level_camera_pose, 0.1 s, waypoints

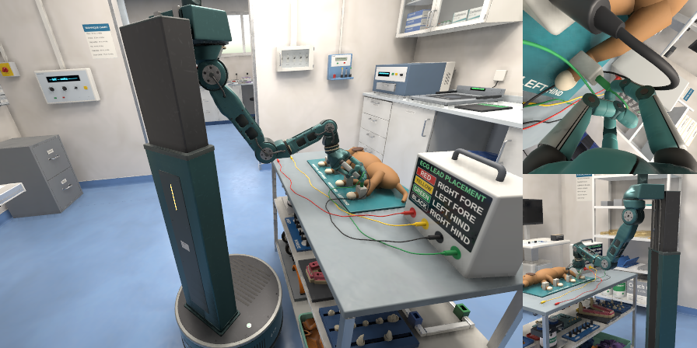R 368 426 838, 62 53 -58, 39 -85 -37, 17, tips 0 29 105, 9 5 152, -9 5 152. Base. Camera 518, -2 42 91, 100 5 0
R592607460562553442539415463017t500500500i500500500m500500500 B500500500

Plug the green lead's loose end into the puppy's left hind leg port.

R592607460562554443540416463013i485492492m516490490
